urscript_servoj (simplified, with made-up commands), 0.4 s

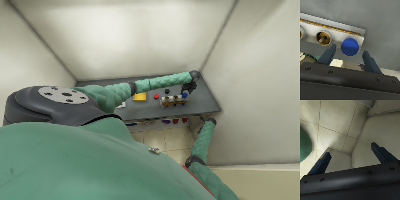R joints 17 -8 14 57 -12 -72 -80, 732 -233 577, 0 0 -100, 95 -30 0, 110. L joints 42 25 -55 90 46 -97 89, 784 89 942, 0 0 -100, 65 -76 0, 72. Torso joints 931. Base. Head 34 55. Camera 124 42 1678, 46 32 -83, 56 -83 0
right: servoj([0.3009, -0.1391, 0.2522, 0.9927, -0.2140, -1.2513, -1.4026])
right: rq_move(0)
left: servoj([0.7288, 0.4299, -0.9540, 1.5663, 0.8079, -1.6982, 1.5525])
left: rq_move(88)
set_torso([0.931])
set_base([0.000, 0.000, 0.0000])
set_head([0.5912, 0.9673])

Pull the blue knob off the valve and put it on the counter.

right: servoj([0.3013, -0.1389, 0.2523, 0.9912, -0.2141, -1.2503, -1.4023])
left: servoj([0.7113, 0.4234, -0.9766, 1.5203, 0.7904, -1.6418, 1.5376])
set_base([0.000, 0.000, 0.0002])
